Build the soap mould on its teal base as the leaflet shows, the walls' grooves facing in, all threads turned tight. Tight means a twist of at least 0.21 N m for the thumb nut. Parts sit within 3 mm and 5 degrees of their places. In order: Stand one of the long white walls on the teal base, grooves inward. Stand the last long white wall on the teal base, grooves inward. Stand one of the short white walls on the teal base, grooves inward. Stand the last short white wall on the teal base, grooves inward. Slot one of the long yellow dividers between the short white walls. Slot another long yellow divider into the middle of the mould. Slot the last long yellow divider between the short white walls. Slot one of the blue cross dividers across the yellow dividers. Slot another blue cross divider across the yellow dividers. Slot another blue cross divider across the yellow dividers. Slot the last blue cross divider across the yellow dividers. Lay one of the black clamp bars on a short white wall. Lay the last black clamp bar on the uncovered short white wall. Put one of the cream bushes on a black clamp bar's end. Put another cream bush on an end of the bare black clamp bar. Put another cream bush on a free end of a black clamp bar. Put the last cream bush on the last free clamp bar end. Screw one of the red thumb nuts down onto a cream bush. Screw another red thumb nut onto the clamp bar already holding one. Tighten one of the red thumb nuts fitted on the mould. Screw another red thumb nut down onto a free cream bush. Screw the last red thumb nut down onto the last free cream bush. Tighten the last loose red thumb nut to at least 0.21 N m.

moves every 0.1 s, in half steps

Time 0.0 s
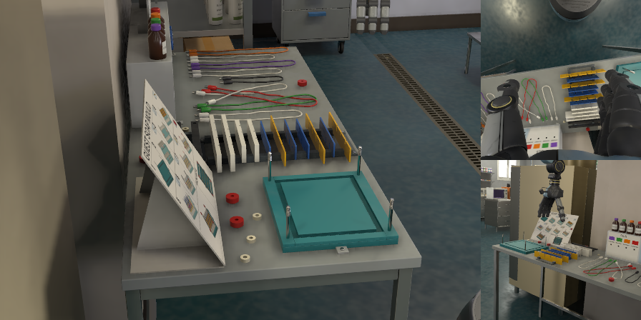C527 R583639725500600500490500400152t500408676i530590678m500590678r470590678e674500705

hold
R497504492500504500500t500503500i500497500m500497500r500497500
R491510481500508500500t500507500i500493500m500493500r500493500
R481522460498520499500t500510500i500490500m500490500r500490500
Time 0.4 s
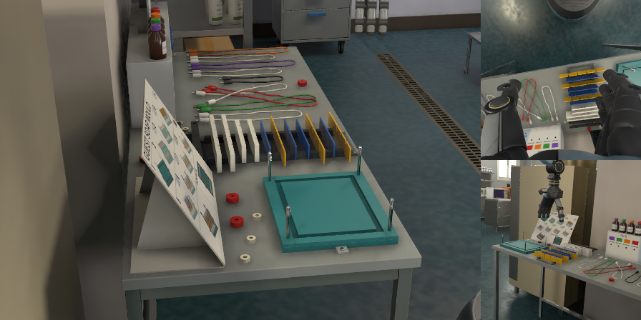C527 R582640723500600500486500401149t500413677i530585679m500585679r470585679e673501705

R470532442497536501500t500510499i500490499m500490499r500490499
R461540427497550501500t500509499i500490499m500490499r500490499
R460542420497562501500t500508500i500490500m500490500r500490500
R461544418496570503500t500507500i500490500m500490500r500490500
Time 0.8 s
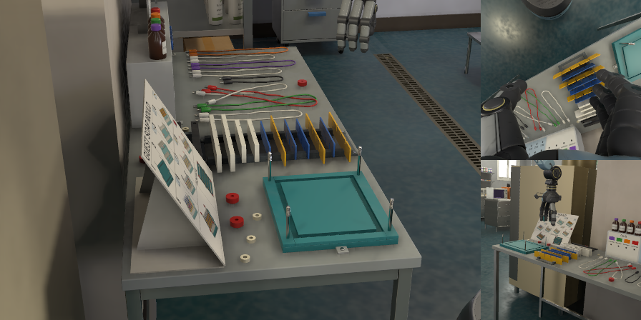C527 R575648708500600498451498413125t500423676i530572678m500572678r470572678e664504701

R462542420498572504500t500507500i500489500m500489500r500489500
R464542421498572504500t500507500i500489500m500489500r500489500
R462542420497572505500t500507499i500488500m500488500r500488500
R460544420497572505500t500508499i500488500m500488500r500488500
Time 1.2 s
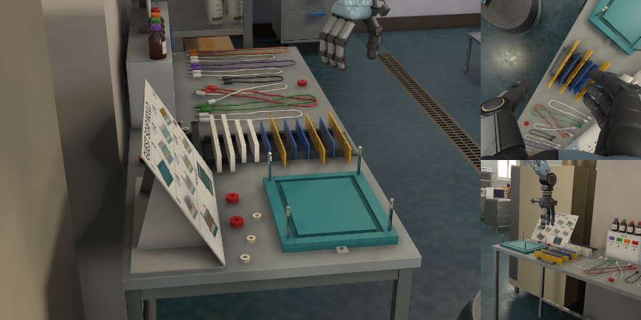C527 R567657693496600498415496448103t500431676i530558678m500558678r470558678e655508692

R460542420497568505500t500509500i500488500m500488500r500488500
R465540424498556504500t500509500i500489500m500489500r500489500
R470534433498544504500t500510500i500489500m500489500r500489500
R477526450499530502500t500511500i500488500m500488500r500488500
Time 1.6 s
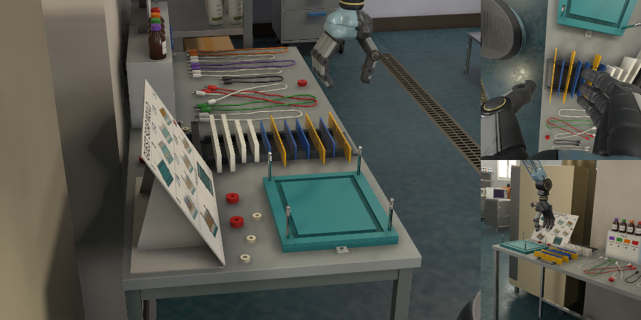C527 R560664678494600499402494483080t500441676i530544678m500544678r470544678e647513680

R484518464499518502500t500511500i500488500m500488500r500488500
R491512481499510502500t500510500i500488500m500488500r500488500
Rt500511500i500488500m500488500r500488500
Rt500511500i500488500m500488500r500488500
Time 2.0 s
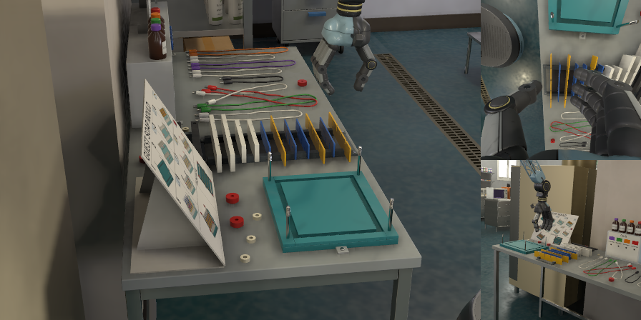C527 R558666675493600499401493489053t500453676i530530678m500530678r470530678e644515676

R500498500t500512500i500488500m500488500r500488500
Rt500512500i500490500m500490500r500490500
Rt500512500i500495500m500495500r500495500
Rt500512500i500496500m500496500r500496500
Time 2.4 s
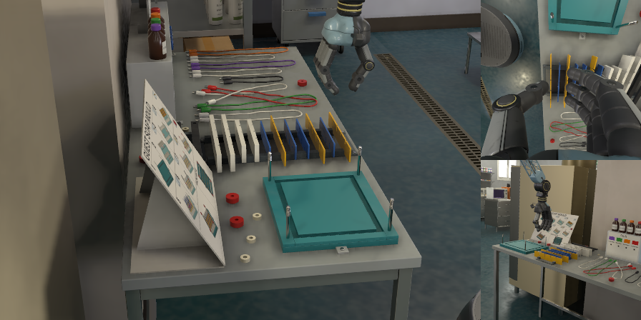C527 R558666675493600499401493489031t500465676i530520678m500520678r470520678e644515677

Rt500512500m500498500r500498500
Rt500506500i500499500m500499500r500499500 B505500500
Rt500506498i500496499m500496499r500496499 B515500500
Rt500502500i500499500m500499500r500499500 B530500500
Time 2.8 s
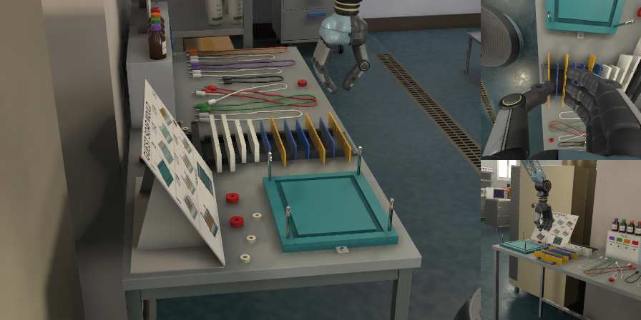C527 R555666675493600499401493489018t500476675i530517678m500517678r470517678e642515677

Rt500505500i500501500 B543500500
Ri500501500m500501500r500501500 B554500501
Rt500504499i500499500m500499500r500499500 B562500501
Rt500501500i500501500m500501500r500501500 B566500501
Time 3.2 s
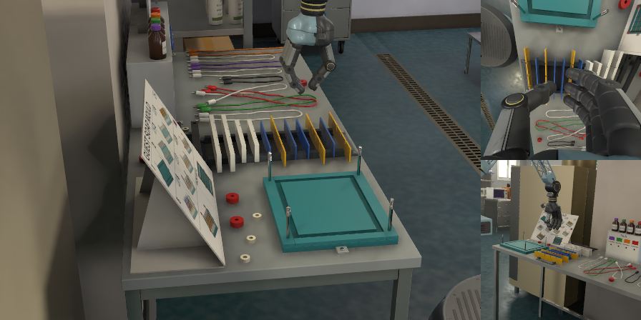C527 R533666677493600499401493489014t500480675i530517678m500517678r470517678e622515679

Rt500501500i500501500 B566500500
Ri500501500 B562500500
B556500500
B545500501
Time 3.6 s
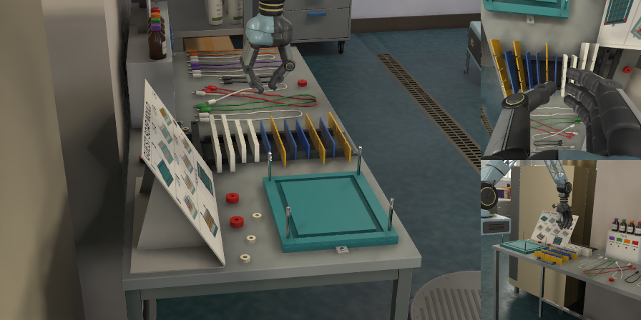C527 R511666679493600499401493489014t500480676i530518678m500518678r470518678e598515681

B532500500
B517500500
hold
hold
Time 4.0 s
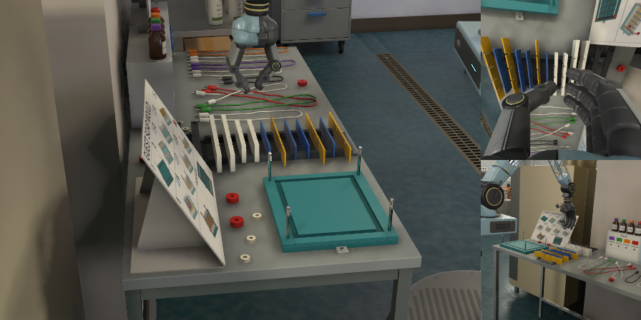C527 R503666679493600499401493489014t500480676i530518678m500518678r470518678e589515681

hold
hold
hold
hold
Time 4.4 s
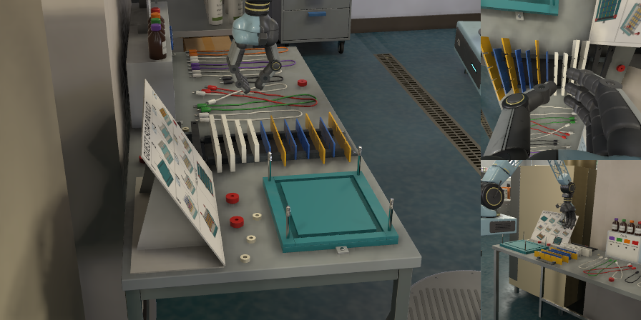C527 R503666679493600499401493489014t500480676i530518678m500518678r470518678e589515681

R489500504
R472500509
R443500518
R422506525
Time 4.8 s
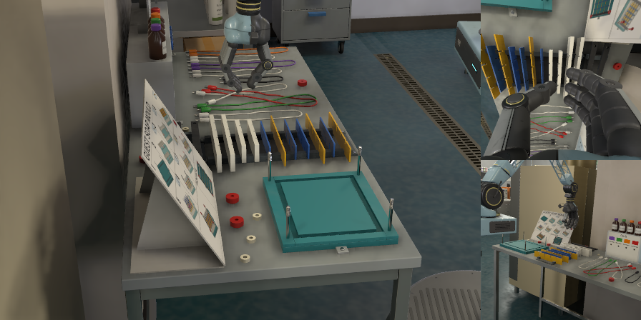C527 R495666681493600499401493489014t500480676i530518678m500518678r470518678e586517682

R407528529
R409558530
R431590521
R458606514
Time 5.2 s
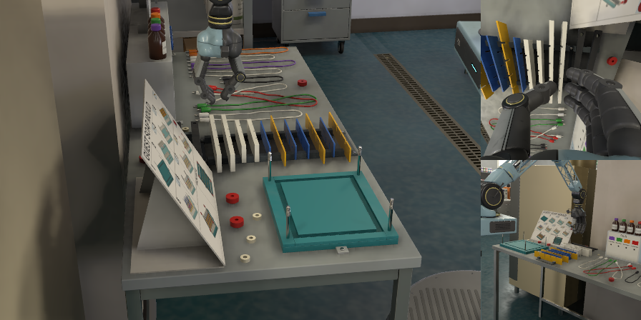C527 R479679687494600499401494489014t500480676i530518678m500518678r470518678e572531685

R481600507
R492582503
R497556501
R500536500
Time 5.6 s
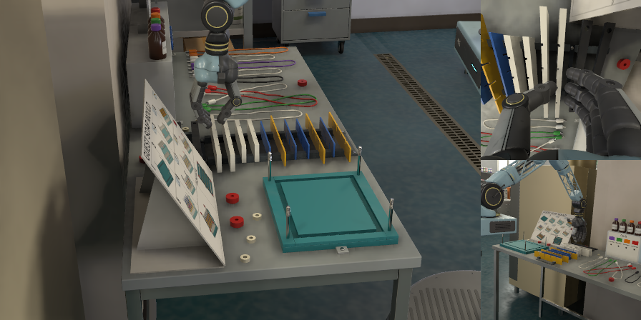C527 R478694687494600499401494489014t500480676i530518678m500518678r470518678e563542686

R502516501
hold
hold
hold
hold
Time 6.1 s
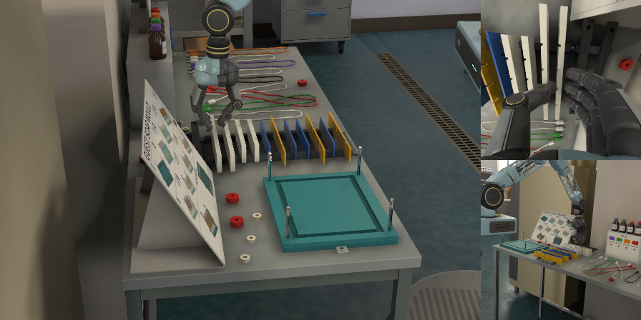C527 R478695687493600499401493489014t500480676i530518678m500518678r470518678e563543686

R501516498502502501500
R502530496
R500536496502500496500
R498530499501500494500
